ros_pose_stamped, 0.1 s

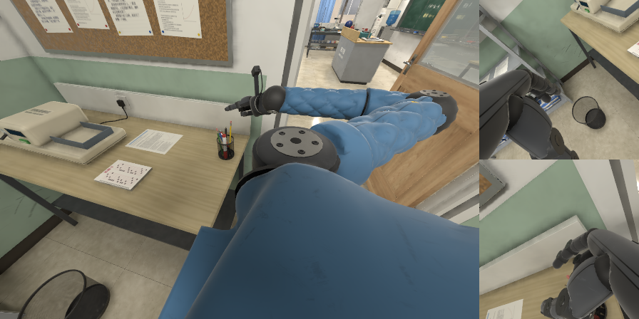R 275 -643 261, 92 -8 -39, -22 -92 -33, 30, tips 17 15 124, 26 78 125, 6 44 75, -13 40 66. L 496 -46 328, 0 0 -100, -100 0 0, 96, tips 17 13 122, 29 -106 123, 6 -107 125, -18 -107 121. Camera 90 -82 535, 20 -71 -68, -96 -28 0
right_pose: {position: {x: 0.2752, y: -0.6432, z: 0.2611}, orientation: {x: -0.813, y: 0.188, z: -0.546, w: 0.078}}
right_gripper: {position: 0.0297}
right_thumb: {thumb_x: 0.0166, thumb_y: 0.0146, thumb_z: 0.1241}
right_index: {index_x: 0.0263, index_y: 0.0779, index_z: 0.1254}
right_middle: {middle_x: 0.0056, middle_y: 0.0437, middle_z: 0.0747}
right_ring: {ring_x: -0.0131, ring_y: 0.0403, ring_z: 0.0665}
left_pose: {position: {x: 0.4956, y: -0.0463, z: 0.3279}, orientation: {x: -0.707, y: 0.707, z: 0.001, w: 0.001}}
left_gripper: {position: 0.0960}
left_thumb: {thumb_x: 0.0168, thumb_y: 0.0126, thumb_z: 0.1220}
left_index: {index_x: 0.0291, index_y: -0.1060, index_z: 0.1235}
left_middle: {middle_x: 0.0056, middle_y: -0.1069, middle_z: 0.1246}
left_ring: {ring_x: -0.0180, ring_y: -0.1070, ring_z: 0.1210}

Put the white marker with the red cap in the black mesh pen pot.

right_pose: {position: {x: 0.2762, y: -0.6492, z: 0.2826}, orientation: {x: -0.822, y: 0.216, z: -0.524, w: 0.057}}
right_gripper: {position: 0.0330}
right_thumb: {thumb_x: 0.0167, thumb_y: 0.0121, thumb_z: 0.1240}
right_index: {index_x: 0.0266, index_y: 0.0798, index_z: 0.1246}
right_middle: {middle_x: 0.0056, middle_y: 0.0437, middle_z: 0.0749}
right_ring: {ring_x: -0.0132, ring_y: 0.0400, ring_z: 0.0663}
left_pose: {position: {x: 0.4956, y: -0.0465, z: 0.3280}, orientation: {x: -0.707, y: 0.707, z: 0.001, w: 0.000}}
